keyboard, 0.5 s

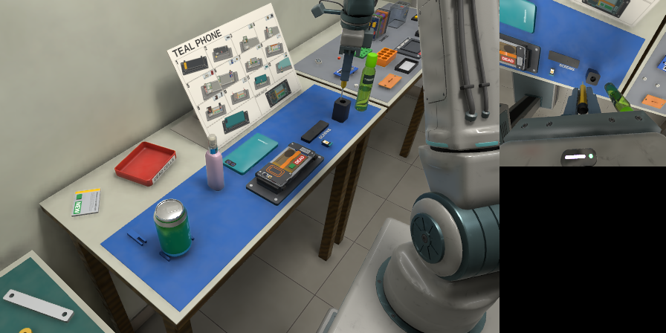R 237 467 869, 0 100 0, 26 0 97, 14. Base. Camera 1359, 0 67 75, 100 0 0

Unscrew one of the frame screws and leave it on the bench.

> a18 r7 s34 e49 x14
